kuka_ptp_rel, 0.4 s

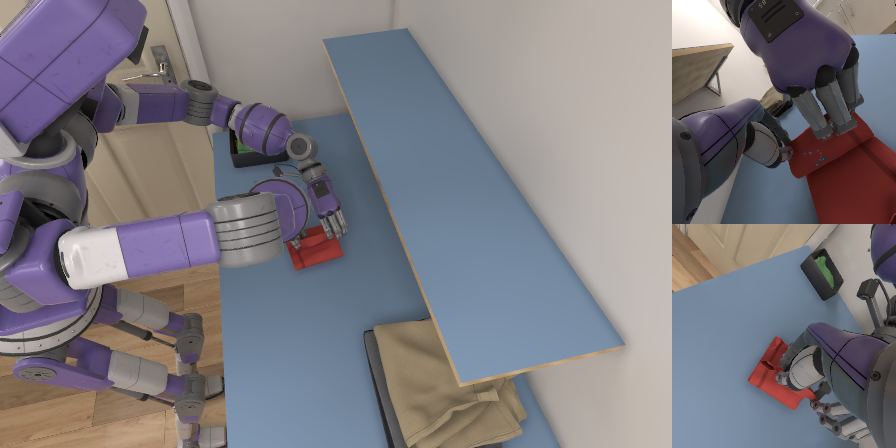R joints 121 9 -132 96 -95 24 170, 447 53 843, 23 -20 -95, -9 97 -23, 3, tips 15 42 123, 20 56 123, 4 65 125, -13 68 122. L joints 78 40 -74 80 110 -41 -74, 540 69 843, 20 -24 -95, -9 96 -26, 3, tips 18 -43 122, 21 -58 125, 4 -65 125, -12 -68 122. Torso joints 453. Base. Camera 416 -625 1700, 13 64 -76, 97 -23 -3

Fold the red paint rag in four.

R: PTP_REL {A1 -0.70, A2 4.27, A3 2.06, A4 2.31, A5 -1.81, A6 0.45, A7 -1.22}
R: GRIP(0.0)
L: PTP_REL {A1 1.88, A2 -0.54, A3 -1.65, A4 1.39, A5 -2.58, A6 0.70, A7 4.05}
L: GRIP(0.0)
